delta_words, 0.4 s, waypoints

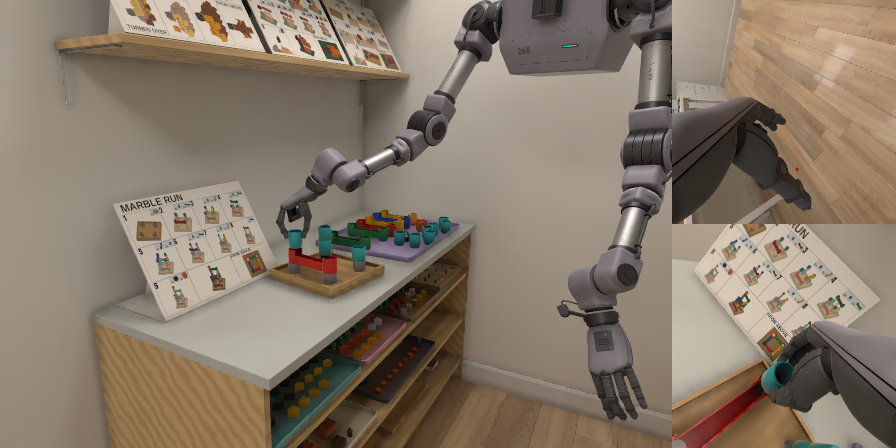R -117 348 1288, 0 100 -2, -98 1 19, 32, tips 15 22 124, 22 69 125, 5 69 125, -12 42 56, -28 40 51. L 576 563 848, 54 84 -4, 53 -31 79, 96, tips 15 12 123, 26 -105 124, 5 -106 125, -16 -106 122, -40 -102 103. Base. Camera 1224, 0 24 97, 100 0 0

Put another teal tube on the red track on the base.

R down 12 close 15t503519496i499490497m500492497r500501500l500501499 L left 1 B500500500
